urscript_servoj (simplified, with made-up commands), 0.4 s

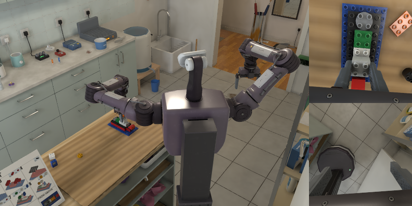R joints -8 137 12 107 -73 44 123, 422 -380 335, 0 0 -100, 0 -100 0, 110. L joints 101 60 -116 92 -73 5 -11, 488 364 84, 0 -1 -100, 75 -66 0, 30. Torso joints 786. Base. Camera -1078 221 1270, 82 -3 -56, -5 -100 -2
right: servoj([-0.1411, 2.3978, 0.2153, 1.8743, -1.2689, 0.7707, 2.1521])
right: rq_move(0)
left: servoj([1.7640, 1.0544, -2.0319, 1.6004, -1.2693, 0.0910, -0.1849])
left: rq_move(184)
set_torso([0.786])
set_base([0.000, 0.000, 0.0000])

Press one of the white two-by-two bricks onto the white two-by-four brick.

left: servoj([1.7615, 1.0597, -2.0326, 1.6065, -1.2676, 0.0856, -0.1832])
left: rq_move(254)
